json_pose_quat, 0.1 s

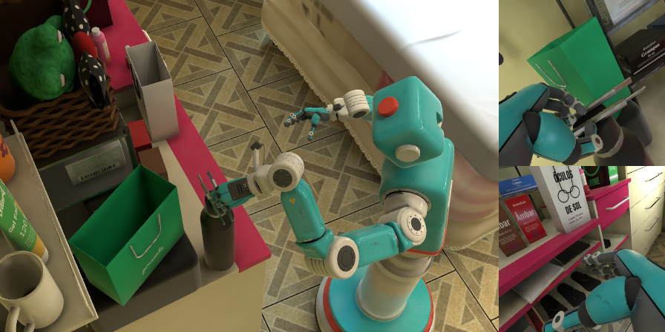R 359 -111 811, 37 86 -36, 91 -41 -3, 63, tips 10 -8 81, 14 69 82, 3 70 83, -8 70 80, -19 69 68. L 446 261 1041, 45 -13 -89, -69 -68 -25, 5, tips 11 -20 72, 11 -42 73, 4 -29 49, -6 -26 43, -14 -26 40. Camera 223 835 2095, 15 -52 -84, -96 -29 1
{"right": {"position": [0.359, -0.111, 0.811], "rotation": [0.319, -0.697, -0.439, -0.468], "gripper": 0.063, "thumb": [0.010, -0.008, 0.081], "index": [0.014, 0.069, 0.082], "middle": [0.003, 0.070, 0.083], "ring": [-0.008, 0.070, 0.080], "little": [-0.019, 0.069, 0.068]}, "left": {"position": [0.446, 0.261, 1.041], "rotation": [0.033, -0.887, 0.396, -0.237], "gripper": 0.005, "thumb": [0.011, -0.020, 0.072], "index": [0.011, -0.042, 0.073], "middle": [0.004, -0.029, 0.049], "ring": [-0.006, -0.026, 0.043], "little": [-0.014, -0.026, 0.040]}}

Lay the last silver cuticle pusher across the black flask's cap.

{"left": {"position": [0.445, 0.261, 1.056], "thumb": [0.011, -0.020, 0.073], "index": [0.011, -0.041, 0.073]}}
